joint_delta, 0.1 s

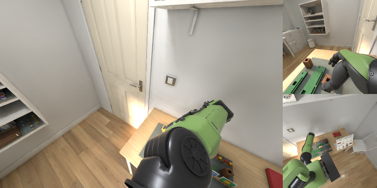R joints -63 63 52 69 87, 61 -521 144, -1 61 -79, 100 -5 -5, 64, tips 15 7 124, 23 86 126, 6 86 125, -10 40 66. Torso joints 852. Base. Head -60 39. Camera 92 -75 839, 39 -68 -63, -87 -50 0

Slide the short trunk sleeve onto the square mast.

R499500501498500499t499500501i500500500m500500500r500500500 B500500503 E500500
